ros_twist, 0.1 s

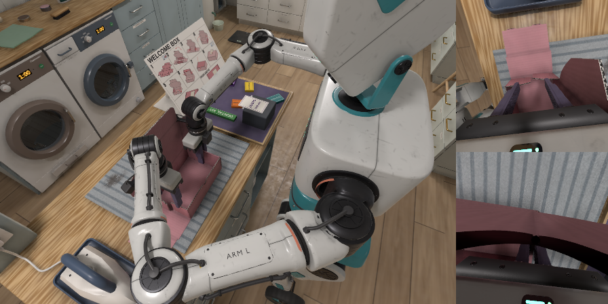R 481 -15 25, 0 1 -100, -6 -100 0, 11. L 489 204 81, 1 0 -100, 100 -7 1, 68. Base. Camera 159 460 791, 25 -56 -79, -92 -38 -2

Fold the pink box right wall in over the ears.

right_twist: {linear: {x: 0.000, y: 0.000, z: 0.000}, angular: {x: 0.03, y: -0.01, z: 0.01}}
right_gripper: {position: 0.009}
left_twist: {linear: {x: 0.000, y: 0.000, z: 0.000}, angular: {x: 0.00, y: 0.00, z: 0.00}}
left_gripper: {position: 0.068}
cmd_vel: {linear: {x: 0.000, y: 0.000}, angular: {z: 0.00}}
